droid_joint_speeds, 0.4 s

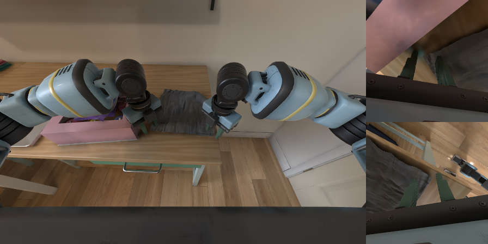R joints 110 33 -80 112 84 -97 -51, 455 -113 23, 0 1 -100, -78 -63 -1, 36. L joints 110 34 -80 109 84 -96 -62, 474 126 22, 0 -1 -100, 70 -71 1, 36. Torso joints 368. Base. Head 0 52. Camera 203 0 402, 62 0 -79, 0 -100 0

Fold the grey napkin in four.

[-0.01, 0.00, -0.01, -0.01, -0.01, 0.01, -0.01, 0.67, -0.01, 0.00, -0.01, 0.00, -0.02, 0.01, 0.00, 0.67, 0.000, 0.000, 0.000, 0.000, 0.00, 0.00]
